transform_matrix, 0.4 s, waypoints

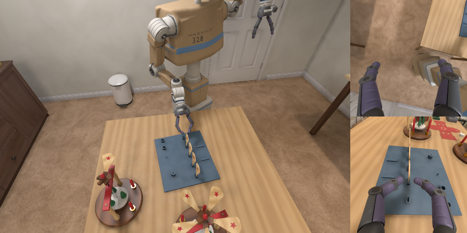R 365 -373 106, 73 -37 -57, -41 -91 6, 22, tips 0 -20 146, 0 19 147. L 290 302 459, 33 -11 -94, -23 -97 3, 126, tips 0 75 146, 0 -74 147. Base. Camera 882 -809 920, -57 40 -71, 61 80 -3
right matrix: 0.539 -0.413 0.734 0.365 -0.194 -0.909 -0.369 -0.373 0.820 0.056 -0.570 0.106; gripper: 0.022; thumb: 0.000 -0.020 0.146; index: 0.000 0.019 0.147
left matrix: 0.915 -0.231 0.331 0.290 -0.206 -0.972 -0.110 0.302 0.347 0.032 -0.937 0.459; gripper: 0.126; thumb: 0.000 0.075 0.146; index: 0.000 -0.074 0.147
base: 0.000 0.000 0.000

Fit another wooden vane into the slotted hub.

right matrix: 0.539 -0.413 0.734 0.388 -0.194 -0.909 -0.369 -0.385 0.820 0.057 -0.570 0.088; thumb: 0.000 -0.019 0.146
left matrix: 0.915 -0.231 0.330 0.290 -0.207 -0.972 -0.109 0.302 0.346 0.031 -0.938 0.459
